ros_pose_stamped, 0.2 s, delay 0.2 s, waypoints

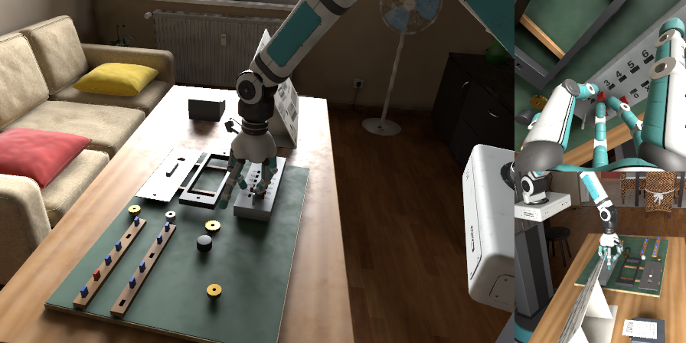R 590 -100 57, 0 0 -100, -100 -10 0, 22, tips 0 -19 146, 108 -35 134, 12 16 146, -11 15 147, -103 -33 137. Base. Camera 300 638 591, 30 -79 -53, -92 -38 5
pose: {position: {x: 0.5897, y: -0.0996, z: 0.0572}, orientation: {x: 0.740, y: -0.672, z: 0.000, w: 0.003}}
gripper: {position: 0.0222}
thumb: {thumb_x: 0.0000, thumb_y: -0.0191, thumb_z: 0.1464}
index: {index_x: 0.1081, index_y: -0.0350, index_z: 0.1336}
middle: {middle_x: 0.0116, middle_y: 0.0161, middle_z: 0.1459}
ring: {ring_x: -0.0106, ring_y: 0.0149, ring_z: 0.1469}
little: {little_x: -0.1026, little_y: -0.0332, little_z: 0.1369}
base: {forward: 0.0000, left: 0.0000, turn_left: 0.000}

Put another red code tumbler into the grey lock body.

pose: {position: {x: 0.5897, y: -0.0995, z: 0.0580}, orientation: {x: 0.740, y: -0.672, z: 0.000, w: 0.003}}
gripper: {position: 0.0225}
thumb: {thumb_x: 0.0000, thumb_y: -0.0189, thumb_z: 0.1464}
index: {index_x: 0.1121, index_y: -0.0370, index_z: 0.1296}
middle: {middle_x: 0.0121, middle_y: 0.0165, middle_z: 0.1468}
ring: {ring_x: -0.0110, ring_y: 0.0158, ring_z: 0.1472}
little: {little_x: -0.1096, little_y: -0.0352, little_z: 0.1319}
base: {forward: 0.0002, left: 0.0001, turn_left: 0.000}
